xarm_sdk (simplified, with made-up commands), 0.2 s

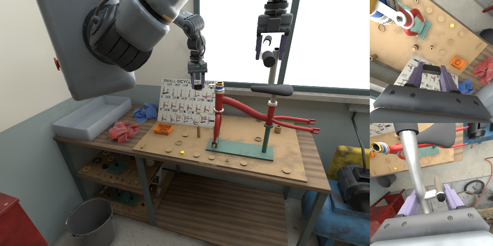R 514 -240 539, 0 0 -100, 64 -77 0, 61. L 478 136 337, 1 0 -100, -86 51 -1, 41. Base. Camera -79 -694 698, 42 75 -50, 85 -52 -6
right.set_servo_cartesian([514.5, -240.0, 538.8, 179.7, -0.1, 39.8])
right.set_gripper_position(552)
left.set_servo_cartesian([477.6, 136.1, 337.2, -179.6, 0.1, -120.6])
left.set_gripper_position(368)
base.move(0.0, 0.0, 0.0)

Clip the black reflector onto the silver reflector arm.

right.set_servo_cartesian([514.8, -240.3, 540.7, 179.8, 0.0, 39.9])
right.set_gripper_position(461)
left.set_servo_cartesian([478.5, 116.8, 379.7, -180.1, 0.1, -103.2])
left.set_gripper_position(278)
base.move(0.1, 0.2, 0.0)
